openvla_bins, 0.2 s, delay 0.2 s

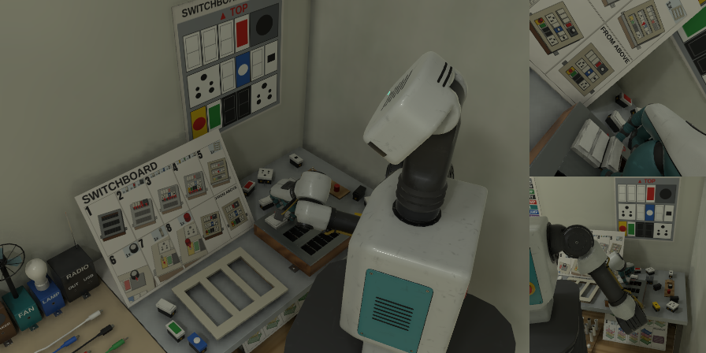R 57 96 1454, 10 60 79, -68 -54 50, 24, tips 15 20 124, 14 74 125, 6 45 63, -10 43 56, -22 42 51. Base. Camera 1051, 0 -78 -63

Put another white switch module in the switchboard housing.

128 127 127 128 128 128 70 127 118 129 127 137 129 128 128 128 128 128 128 128 128 128 128 128 128
